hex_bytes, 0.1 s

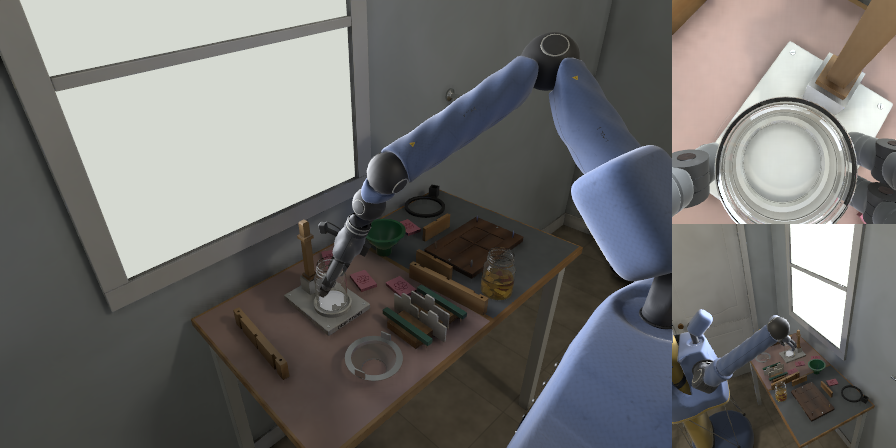R -63 767 963, -39 91 15, 34 -1 94, 76, tips 0 -50 176, 15 48 178, -15 47 178. Base. Camera 880, -4 53 85, 100 7 0

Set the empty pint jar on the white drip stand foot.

7F07FE82880080080099E800800800800800800800800800800800800
